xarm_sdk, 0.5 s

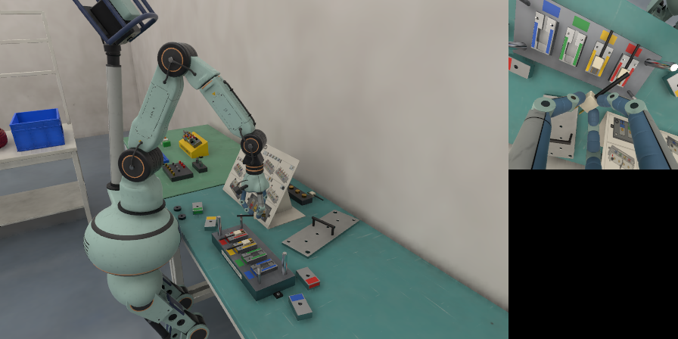R 287 -257 159, -1 -4 -100, 12 99 -4, 19, tips 0 -22 146, 12 8 145, -13 8 144. Base. Camera -212 -1176 765, 44 81 -39, 88 -48 -2
arm.set_servo_cartesian([287.2, -257.0, 159.2, -177.6, -0.4, 173.0])
arm.set_gripper_position(111)
arm.move_thumb(0.0, -21.8, 146.2)
arm.move_index(12.2, 8.0, 144.7)
arm.move_middle(-13.2, 8.1, 144.3)
base.move(0.0, 0.0, 0.0)

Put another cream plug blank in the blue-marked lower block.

arm.set_servo_cartesian([236.0, -318.3, 104.0, -176.5, -2.9, 199.0])
arm.set_gripper_position(20)
arm.move_thumb(0.0, -6.9, 139.3)
arm.move_index(9.2, -2.8, 140.8)
arm.move_middle(-12.7, -1.9, 141.4)
base.move(-0.1, -0.1, 0.0)
